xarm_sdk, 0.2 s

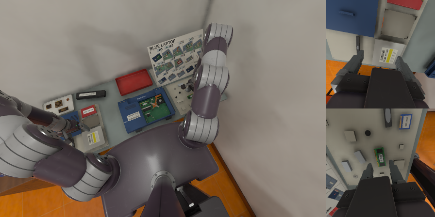R 354 -403 53, 0 0 -100, -99 -14 0, 48. L 362 362 102, 0 -1 -100, 0 -100 1, 94. Base. Camera -3 -24 865, 37 -16 -91, -40 -92 0
right.set_servo_cartesian([353.7, -402.9, 52.5, 180.0, 0.0, -82.1])
right.set_gripper_position(431)
left.set_servo_cartesian([361.5, 361.8, 101.7, 179.6, 0.2, 0.0])
left.set_gripper_position(850)
base.move(0.0, 0.0, 0.0)

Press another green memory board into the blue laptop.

right.set_servo_cartesian([353.7, -405.8, 36.3, 180.0, 0.0, -82.1])
right.set_gripper_position(358)
left.set_servo_cartesian([361.5, 361.9, 101.6, 179.6, 0.2, 0.0])
